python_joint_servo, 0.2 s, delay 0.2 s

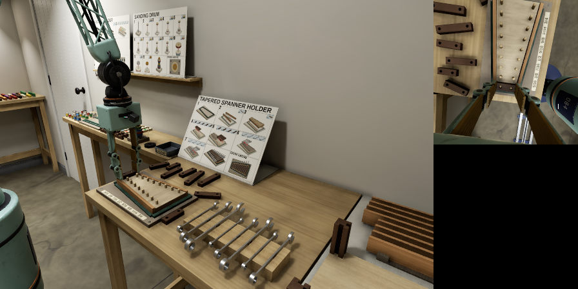R joints 13 20 144 0 16 -103, 461 -96 62, 0 0 -100, -100 0 0, 54. Torso joints 86. Base. Camera 12 -930 481, 70 62 -34, 66 -75 -1
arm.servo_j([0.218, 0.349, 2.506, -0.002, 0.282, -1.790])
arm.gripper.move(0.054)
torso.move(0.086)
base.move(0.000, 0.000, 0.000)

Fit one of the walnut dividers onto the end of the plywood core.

arm.servo_j([0.219, 0.351, 2.507, -0.001, 0.280, -1.791])
arm.gripper.move(0.065)
